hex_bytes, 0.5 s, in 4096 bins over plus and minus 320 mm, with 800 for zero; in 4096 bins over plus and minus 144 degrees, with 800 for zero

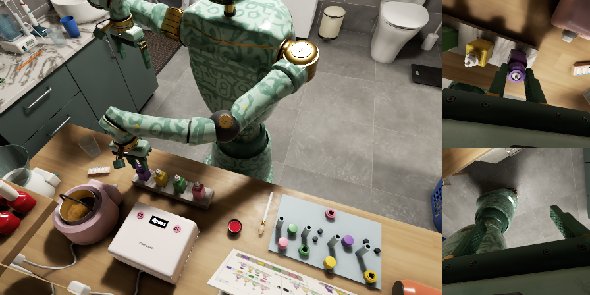R -325 521 809, 0 100 0, -84 0 54, 110. L -301 709 483, 1 100 0, -97 1 26, 29. Base. Camera 805, -3 79 61, 100 4 0

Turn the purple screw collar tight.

8008008008008008000008007FF804800802B8BD53800800800
